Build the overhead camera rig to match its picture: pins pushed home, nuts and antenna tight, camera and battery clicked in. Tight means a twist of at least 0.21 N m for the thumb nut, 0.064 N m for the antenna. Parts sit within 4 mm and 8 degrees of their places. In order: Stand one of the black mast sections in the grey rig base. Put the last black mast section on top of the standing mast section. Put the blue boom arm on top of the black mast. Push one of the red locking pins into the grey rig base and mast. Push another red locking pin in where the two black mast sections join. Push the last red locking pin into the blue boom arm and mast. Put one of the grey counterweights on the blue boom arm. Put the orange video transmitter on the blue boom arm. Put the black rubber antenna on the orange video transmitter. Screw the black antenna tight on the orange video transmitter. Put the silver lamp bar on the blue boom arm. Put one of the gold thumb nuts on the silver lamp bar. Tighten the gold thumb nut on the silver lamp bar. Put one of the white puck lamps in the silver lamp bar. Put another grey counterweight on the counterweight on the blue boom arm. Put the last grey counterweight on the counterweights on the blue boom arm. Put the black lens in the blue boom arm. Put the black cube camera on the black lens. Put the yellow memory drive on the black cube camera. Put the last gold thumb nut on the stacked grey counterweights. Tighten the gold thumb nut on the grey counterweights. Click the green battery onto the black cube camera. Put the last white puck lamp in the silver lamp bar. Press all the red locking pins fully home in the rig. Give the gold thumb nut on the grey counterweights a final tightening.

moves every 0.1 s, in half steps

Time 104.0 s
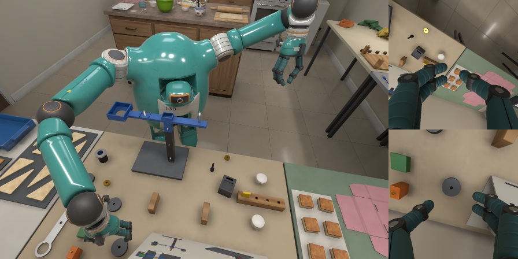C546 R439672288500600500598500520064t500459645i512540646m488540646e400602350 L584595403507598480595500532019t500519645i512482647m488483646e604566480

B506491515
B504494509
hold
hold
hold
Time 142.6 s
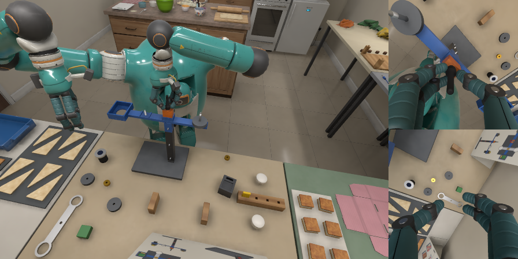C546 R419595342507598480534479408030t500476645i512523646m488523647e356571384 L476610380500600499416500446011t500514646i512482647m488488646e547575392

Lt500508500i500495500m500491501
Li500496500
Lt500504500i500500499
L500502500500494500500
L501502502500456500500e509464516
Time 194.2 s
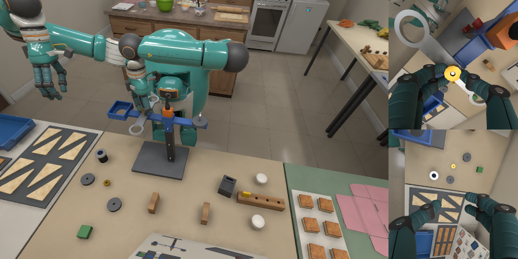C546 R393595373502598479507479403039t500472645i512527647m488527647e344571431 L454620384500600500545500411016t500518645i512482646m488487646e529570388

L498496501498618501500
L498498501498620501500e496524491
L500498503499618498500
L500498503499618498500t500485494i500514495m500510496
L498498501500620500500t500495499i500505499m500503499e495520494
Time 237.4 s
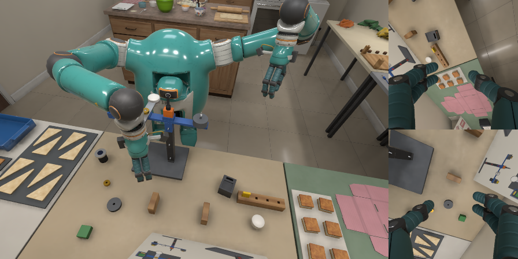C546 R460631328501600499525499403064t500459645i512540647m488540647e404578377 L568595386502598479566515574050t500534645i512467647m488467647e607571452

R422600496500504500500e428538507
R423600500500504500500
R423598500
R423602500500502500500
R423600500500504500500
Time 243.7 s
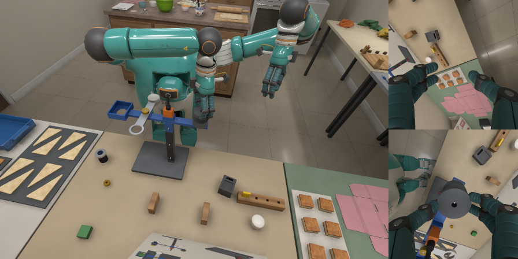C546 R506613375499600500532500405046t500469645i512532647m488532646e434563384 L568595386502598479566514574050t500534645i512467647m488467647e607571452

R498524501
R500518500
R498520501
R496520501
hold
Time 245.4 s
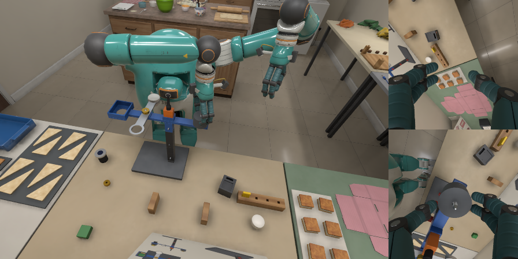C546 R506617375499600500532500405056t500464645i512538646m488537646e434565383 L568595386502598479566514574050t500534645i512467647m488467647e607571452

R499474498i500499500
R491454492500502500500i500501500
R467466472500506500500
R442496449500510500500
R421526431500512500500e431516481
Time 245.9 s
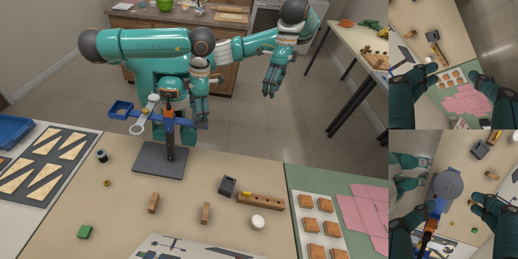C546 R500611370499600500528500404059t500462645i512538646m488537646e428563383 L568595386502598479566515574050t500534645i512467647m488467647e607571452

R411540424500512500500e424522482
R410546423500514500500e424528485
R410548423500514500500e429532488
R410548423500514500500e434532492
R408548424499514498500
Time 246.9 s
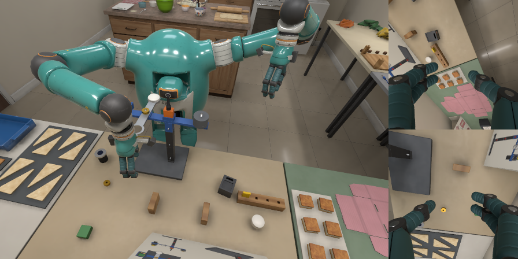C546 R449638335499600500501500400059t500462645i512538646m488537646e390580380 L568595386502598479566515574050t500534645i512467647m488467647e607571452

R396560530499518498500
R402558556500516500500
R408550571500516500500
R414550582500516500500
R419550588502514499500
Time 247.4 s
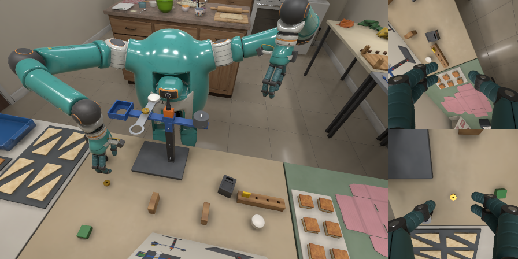C546 R422653350500600499485499401059t500462645i512538646m488537646e364584394 L568595386502598479566515574050t500534645i512467647m488467647e607571452

R420550590502514499500
R420548587503514500500
R420548587501514502500e440496587
R422550586500514500500
R433554577502512499500
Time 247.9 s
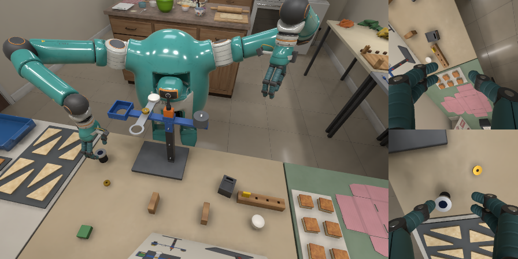C546 R401667373500600499472499404059t500462645i512538646m488537646e345584417 L568595386502598480566514574050t500534645i512467647m488467647e607571451

R444560562502510499500
R468558534
R490550513
R500528500
hold
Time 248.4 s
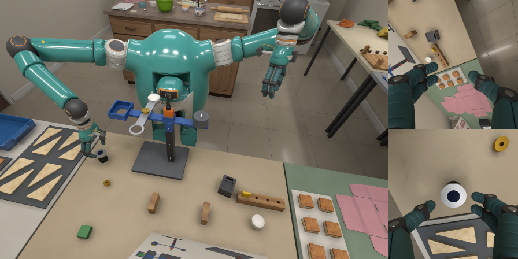C546 R393680382500600500468500405059t500462645i512538646m488537646e341587424 L568595386502598480565514574050t500534645i512467647m488467647e607571451

R500500500
hold
R500502500
R501516502500502500500
R504528505
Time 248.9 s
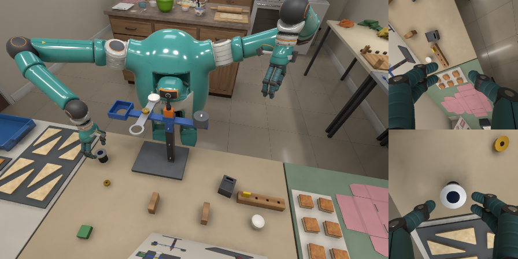C546 R393681382500600500468500405059t500462645i512538646m488537646e342588423 L568595386502598479566515574050t500534645i512467647m488467647e607571451

R502532503
R503526500
R500516500
hold
hold
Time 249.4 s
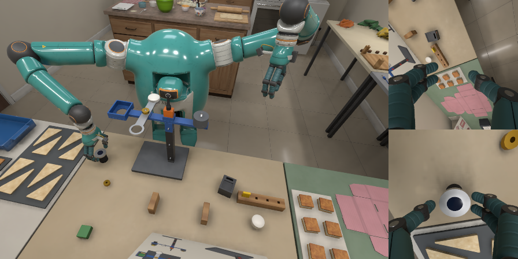C546 R393687382500600500467500405059t500462645i512538646m488537646e342590421 L568595386502598479566514574050t500534645i512467647m488467647e607571451

Rt500504500i500496500m500496500
Ri500495500m500495500
Rt500505500i500495500m500495500
Rt500504500i500495500m500495500
Rt500504500i500495500m500495500
Rt500504500i500495500m500495500
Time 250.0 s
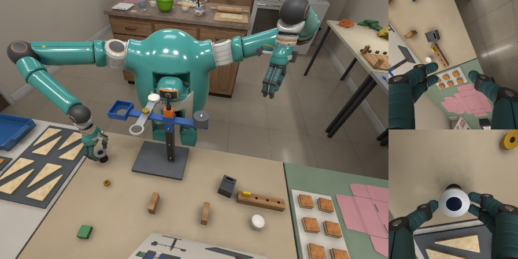C546 R393687382500600500467500405047t500467645i512532647m488531647e342590421 L568595386502598479566514574050t500534645i512467647m488467647e607571451

Rt500499500i500499500m500499500
Rt500507499i500495499m500495499
R501500502t500514497i500489498m500490498
Rt500521494i500485496m500485496
Rt500519494
Rt500520494i500483496m500484496
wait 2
R500472500i500484496
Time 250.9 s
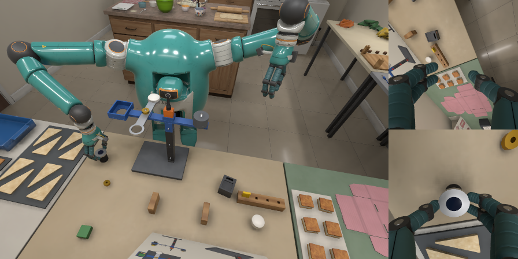C546 R394686383500600500467500405043t500470645i512530646m488529646e342590421 L568595386502598479566514574050t500534645i512467647m488467647e607571451

R500444497500502500500
R503426490500506500500
R506416485501512502500
R511402474501520502500
R514390465500526500500e510470497
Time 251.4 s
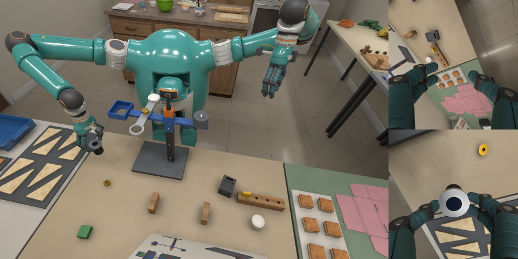C546 R395664378500600500457500410043t500470645i512530646m488529646e342584425 L568595386502598479566514574050t500534645i512467647m488467647e607571451

R516384461500528500500e513468490
R516382461500528500500e517472482
R516384461500530500500e518476477
R517380460500530500500e521474472
R517382460500530500500e527472465
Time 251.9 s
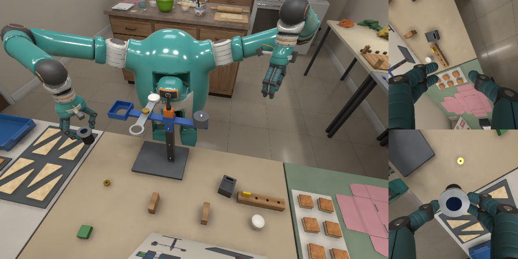C546 R400632368500600500434500425043t500470645i512530646m488529646e346576421 L568595386502598480566514574050t500534645i512467647m488467647e607571451

R519382461500528500500e531468464
R517390465501526502500
R513400468500524500500
R511428474500520500500
R507448482500514500500
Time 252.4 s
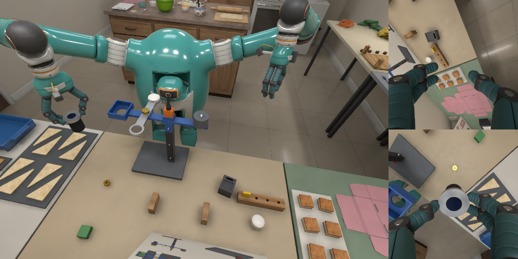C546 R404606360500600500419500441043t500470645i512530646m488529646e354569412 L568595386502598480566514574050t500534645i512467647m488467647e607571452

R503474490
hold
R500500500
hold
hold
B496498506
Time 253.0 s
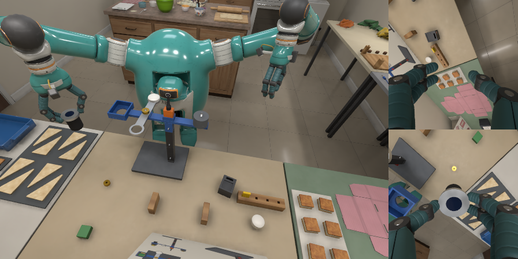C546 R404604359500600500418500442043t500470645i512530646m488529646e355568411 L568595386502598479565514574050t500534645i512467647m488467647e607571452

B489494516
B480489528
B472485540
B465481550
B459477559
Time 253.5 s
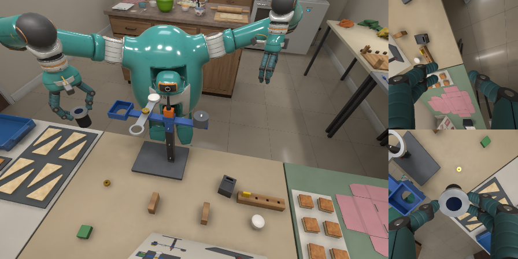C546 R410604363500600500427500432043t500470645i512530646m488529646e355568408 L569595412504598480555515582050t500534645i512467647m488467647e600571478

B455474566
B451472572
B449470576
B447469578
B447469578
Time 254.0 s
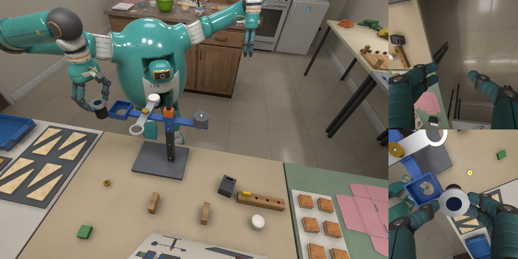C546 R421604374500600500449500414043t500470645i512530646m488529646e355568402 L560595466510598482530515594050t500534645i512467647m488467647e573571536

B448469577
B450470574
B453473569
B458476562
B464479554
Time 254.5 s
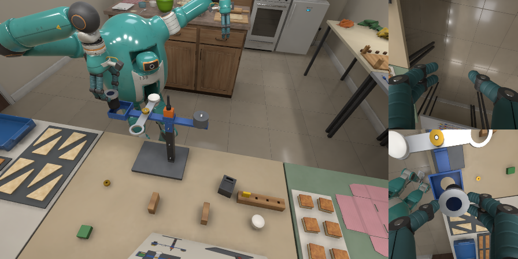C546 R427604387500600500473500404043t500470645i512530646m488529646e357568397 L538595511514598485504515599050t500534645i512467647m488467647e531571583

B470483544
R503500498 B477487534
B484492523
B492497511
hold
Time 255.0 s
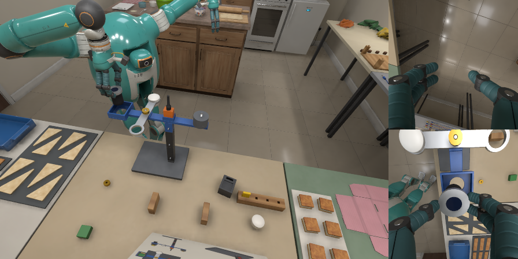C546 R429604391500600500482500402043t500470645i512530646m488529646e358568395 L527595525516598486495515599050t500534645i512467647m488467647e510571600

hold
hold
hold
hold
hold
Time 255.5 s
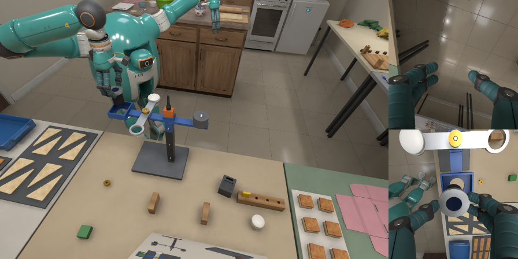C546 R429604391500600500482500402043t500470645i512530646m488529646e358568395 L528595525516598486495515599050t500534645i512467647m488467647e510571599

hold
hold
hold
R503506490498500501500
R507516482
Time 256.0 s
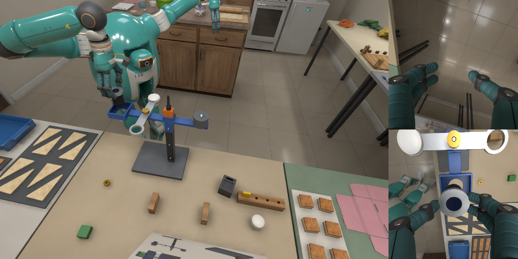C546 R430605390500600499482499402043t500470645i512530646m488529646e359568395 L528595525516598486495515599050t500534645i512467647m488467647e510571599

R506522485
R502522496
R498528501498500501500
R498536501
R499540498500500500500
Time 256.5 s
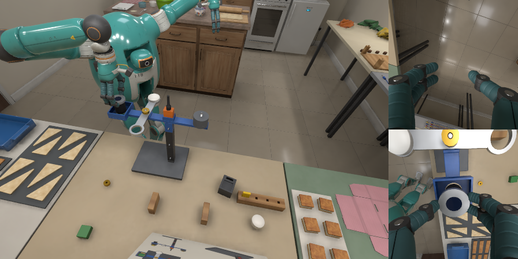C546 R430614389499600499482499402043t500470645i512530646m488529646e358570394 L528595525516598486495515599050t500534645i512467647m488467647e510571599

R500538500
R500530500
R498520501
R498510501
R500502500
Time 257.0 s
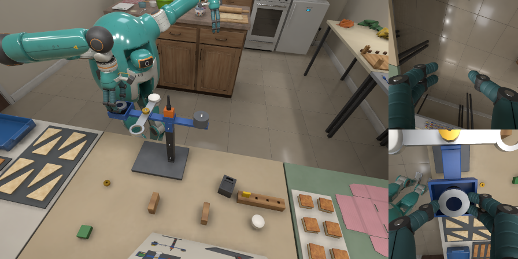C546 R430620389499600499482499402043t500470645i512530646m488529646e357573393 L528595525516598486495514599050t500534645i512467647m488467647e510571599

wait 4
R500500500
R500502500
hold
hold
R500500500
hold
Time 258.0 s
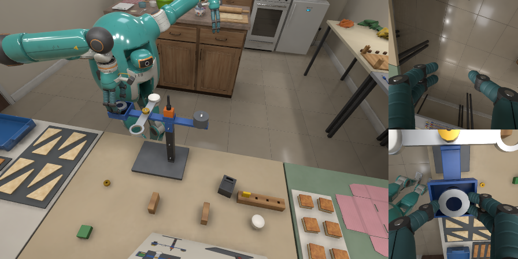C546 R430620389499600499482499402043t500470645i512530646m488529646e357573393 L528595525516598486495514599050t500534645i512467647m488467647e510571599

L498504484497498502500t500492500i500509500m500509500
L498514457492496509500t500488500i500513500m500512500
L497526425486494518500t500491500i500508500m500508500
L495534399481492524500t500495499i500504499m500504499
L493538383478490527500t500497500i500503500m500503500
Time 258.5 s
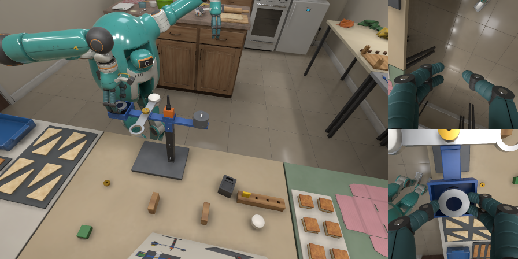C546 R430620389499600499482499402043t500470645i512530646m488529646e357573393 L527600510505597478489523597030t500524645i512477647m488477647e515571592

L492540379476490528500t500496499i500505499m500504499
L491540377476490528500t500490497i500509497m500508498
L491540377477490530500t500499500i500502500m500501500e529514431
L492540379477490530500t500502501i500498501e526518428
L494540378477490530500m500498501
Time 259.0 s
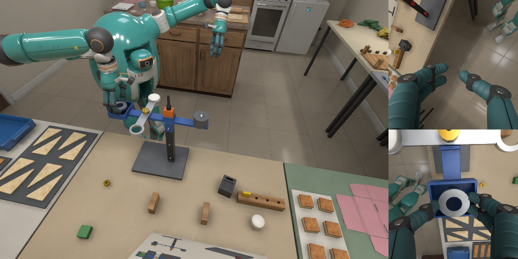C546 R430620388499600499482499402043t500470645i512530646m488529646e357573393 L524610476483589458472536589020t500519644i512482646m488481646e524575573

L492540379480490530500
L491540377479490533500i500499500
L485542379479490533500
L474544382478490534500
L459544388479492536500e505560429
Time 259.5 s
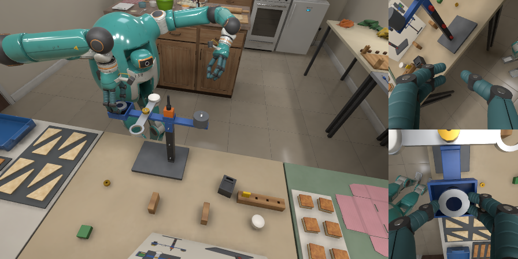C546 R430620388499600499482499402043t500470645i512530646m488529646e357573393 L520621443463572442453540579024t500521645i512480647m488480646e530589551

L444546395477492537500e501566434
L428546407479492538500e497572445
L413546420480494537500
L401542434480494537500
L389542445483496538500
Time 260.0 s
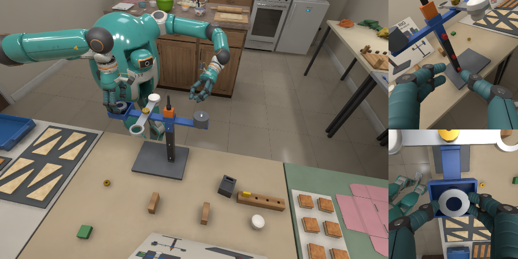C546 R430620388499600499482499402043t500470645i512530646m488529646e357573393 L500633419446544429436533569024t500521645i512480647m488480646e528608536

L387540455482496536500
L385538459483498535500e471588467
L381540461483498535500e460596463
L383538460483500535500e445608459
L384540462486500535500e425618459
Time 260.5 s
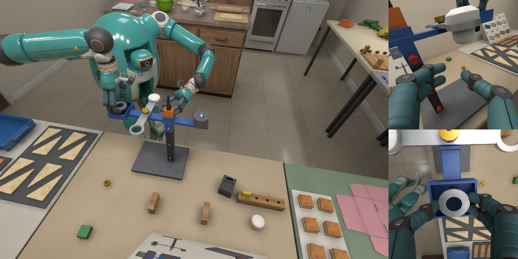C546 R430620388499600499482499402043t500470645i512530646m488529646e357573393 L468643407437514423426521564024t500521645i512480647m488480646e519634526

L384540462486500535500e405622459
L383540460485502534500e383618460
L383544460485502534500e363610460
L389532461487502532500
L398516464487504530500
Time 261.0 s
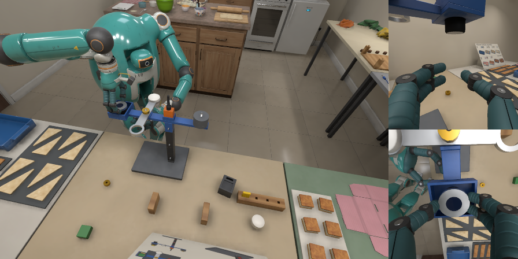C546 R430620388499600499482499402043t500470645i512530646m488529646e357573393 L437653396436484425424505564024t500521645i512480647m488480646e487663514

L424494475491504522500e393530470
L462470489496500511500e456508485
L490466497e502496496
L503480500e509496498
Le503500500
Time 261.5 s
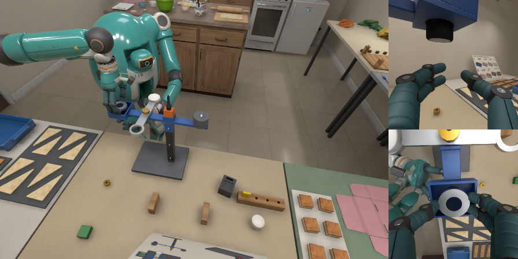C546 R430620389499600499482499402043t500470645i512530646m488529646e357573393 L427648392437474427424500565024t500521645i512480647m488480646e474666510

R500500500 L500500500
hold
hold
L500502500
L500504500
hold
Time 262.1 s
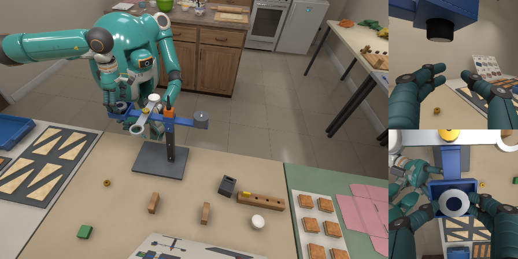C546 R430620389499600499482499402043t500470645i512530646m488529646e357573393 L427649392437474427424500565024t500521645i512480647m488480646e474666510

hold
hold
L502480499
L503462498
L502460499
L500468500
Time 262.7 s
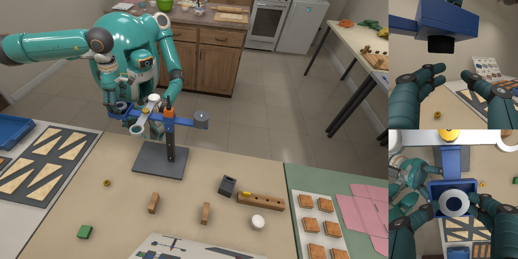C546 R430620389499600499482499402043t500470645i512530646m488529646e357573393 L427643392437474427424500565024t500521645i512480647m488480646e477664509

L500482500
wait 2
Rt500515496i500488497m500488497
R500498500t500505499i500496499m500496499
R500496500t500499500i500501500m500501500
Rt500498500i500502500m500502500
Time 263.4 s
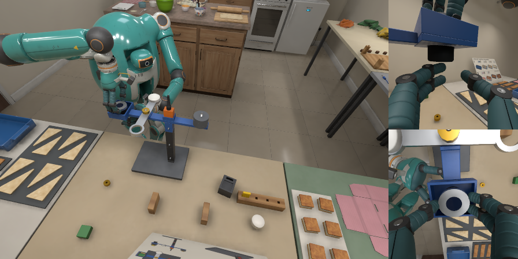C546 R430620388499600499482499402046t500469645i512532647m488531647e357573393 L427641392437474427424500565024t500521645i512480647m488480646e478663509

Rt500497500i500503500m500503500 L500508500
Rt500496500i500503500m500503500 L500514500
Rm500503500 L500516500
Rt500496500 L500518500
Rt500496500i500502500 L500518500
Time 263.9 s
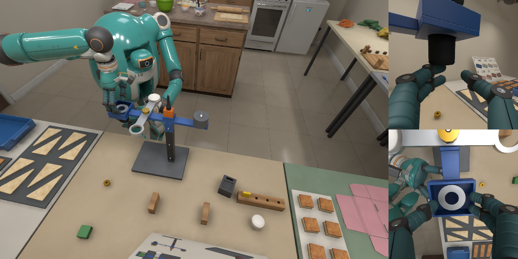C546 R430619388499600499482499402051t500466645i512534646m488534646e357573393 L427645392437474427424500565024t500521645i512480647m488480646e476665509

L500518500
Ri500501500 L498518501
Rt500500501m500501500 L500520500
L500514500
hold
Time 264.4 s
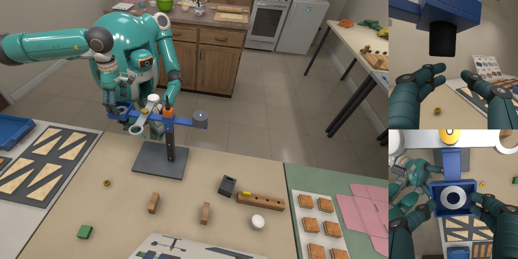C546 R430620389499600499482499402055t500464646i512535646m488535646e357573393 L427649392437474427424500565024t500521645i512480647m488480646e473666510

L500500500
hold
hold
R500472503500498500500 L516512518t500505500i500495500m500495500e520506517
R498446511500494500500 L533526535502500496500t500513500i500487500m500487500e535512537
R497436540496480498500 L553530545508498487500t500521500i500479500m500479500e563504548
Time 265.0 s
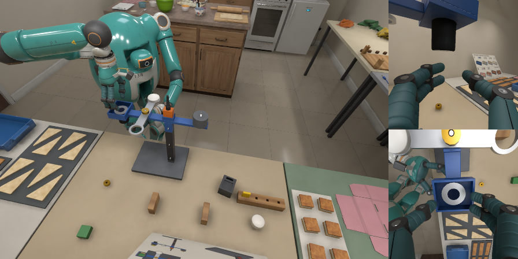C546 R430614389499600499484499401054t500464646i512535646m488535646e358571393 L431652395437475427424501565033t500526645i512476647m488476646e477667514

R495438566495466496500 L563526548512498476500t500524500i500475500m500475500e594482549
R487436590492450493500 L581526552519500458500e639436546
R479438596490436493500 L594526552525502446500t500510500e663384538
R461448559488426494500 L602524554527504440500
R443464507486422495500 L606526556531508437500
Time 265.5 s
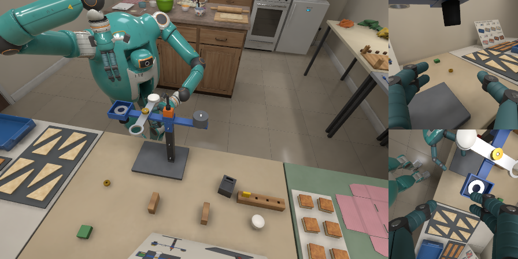C546 R425598409507599492532490406054t500464646i512535646m488535646e353566397 L453660409435515425427518566081t500550646i512452647m488452646e512646525

R433480457485430496500 L609526553531510437500
R435492429486442498500 L608526552532512439500
R449500431490458500500 L608528552535516439500e530366500
R463500450493472500500 L611526552535518439500
R484500475496486501500 L608526552536520441500
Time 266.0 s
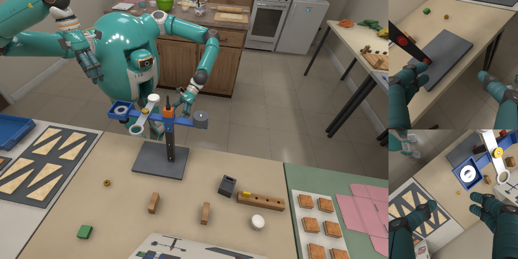C546 R410595395515598487571480433054t500464646i512535646m488535646e335571402 L483667424452568444451531581082t500550646i512451647m488451646e526609528

L607528550538522444500
R500500500 L606528548539526446500e486444468
L604530550541528447500e480454460
L596526546540526453500e478468457
L585526541539524459500e477484455
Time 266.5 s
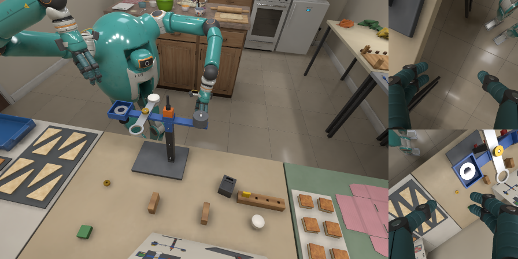C546 R410595394515598486573479435054t500464646i512535646m488535646e334571402 L512675439484597482482515597082t500550646i512451647m488451646e523595521

L563522531532518469500e481494462
L543516521523514480500e484500472
L523508510512508489500
R500498500
hold
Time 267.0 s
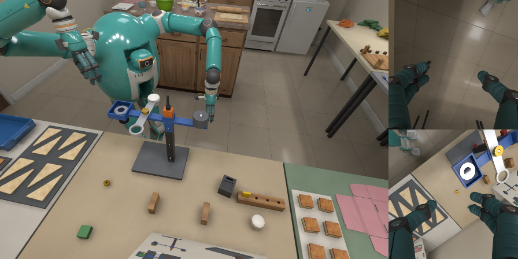C546 R410595394515598486573479435054t500464646i512535646m488535646e334571402 L523678445500600500494500600082t500550646i512451647m488451646e520594515

hold
hold
hold
L497502500
hold
hold
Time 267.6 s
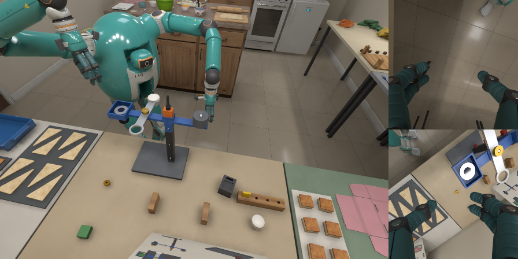C546 R410595394515598486573480435054t500464646i512535646m488535646e335571402 L523679445500600500494500600082t500550646i512451647m488451646e520594515

hold
hold
B505502495
B515505486
B526509476
L505506496501500502500 B535512467
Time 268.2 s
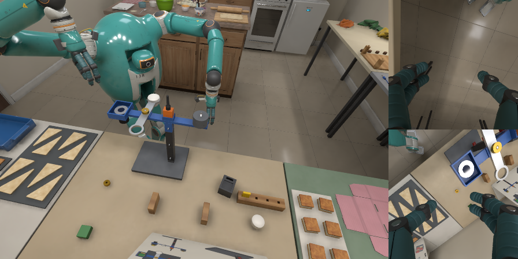C546 R410595392515598485570479432054t500464646i512535646m488535646e336571402 L525678438500600500498500600082t500550646i512451647m488451646e525594508

B544514459
B551516453
B557518447
B562519442
B564519440
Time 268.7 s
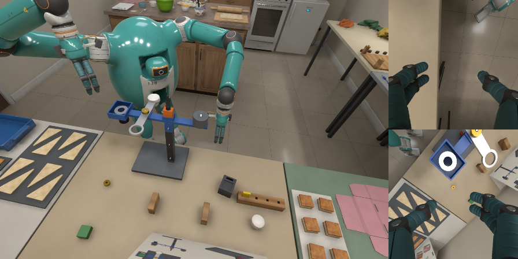C546 R414595380512598483557479420054t500464646i512535646m488535646e343571404 L536679405500600500516500599082t500550646i512451647m488451646e548595474

B565519440
B563519442
B559518444
B554517448
B548515455
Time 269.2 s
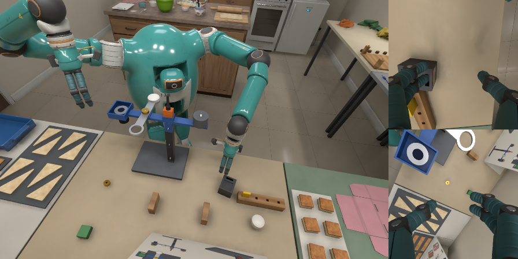C546 R416595365508598481538479410054t500464646i512535646m488535646e351571404 L540679363500600500537500593082t500550646i512451647m488451646e566595428

B540513463
L498498501 B531510471
B521507480
B510504490
hold
